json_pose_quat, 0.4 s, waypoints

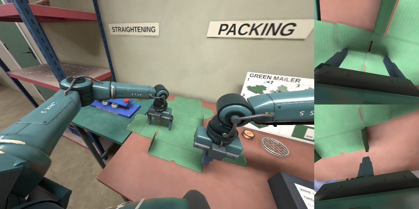R 326 -77 97, -6 2 -100, -5 -100 -2, 0. L 507 135 15, 0 0 -100, -4 -100 0, 106. Base. Camera 109 26 453, 78 24 -58, 30 -95 0
{"right": {"position": [0.326, -0.077, 0.097], "rotation": [0.011, -0.999, 0.023, 0.031], "gripper": 0.000}, "left": {"position": [0.507, 0.135, 0.015], "rotation": [0.000, 1.000, -0.022, 0.001], "gripper": 0.106}, "base": [0.000, 0.000, 0.000]}

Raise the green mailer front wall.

{"right": {"position": [0.314, -0.086, 0.071], "rotation": [0.000, -0.999, 0.023, 0.022]}, "left": {"position": [0.507, 0.135, -0.005], "rotation": [-0.004, 1.000, -0.022, -0.004]}}
